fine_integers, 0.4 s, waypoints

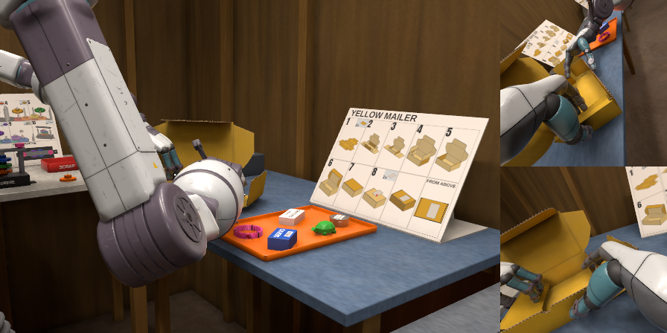R 612 -105 51, 26 83 -49, 96 -26 8, 100, tips 21 2 155, 33 112 157, 4 131 154. L 614 82 56, 11 2 -99, -22 98 -1, 36, tips 22 -28 153, 30 -84 154, 6 -85 154. Base. Camera -427 -907 362, 83 53 -19, 54 -84 0
61225,-10547,5078,-18074,-14523,-11221,9978,2096,175,15540,3282,11247,15721,419,13138,15359,61366,8152,5610,-3370,30114,93,3599,2240,-2805,15274,2965,-8410,15388,620,-8478,15382,0,0,0

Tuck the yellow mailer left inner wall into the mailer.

61230,-10420,4728,-18006,-14344,-10867,8486,2125,372,15571,2988,11835,15699,615,12095,15528,61509,8499,4797,-3354,30128,148,2210,2241,-4421,14964,2965,-7554,15202,620,-8078,15282,5,13,0
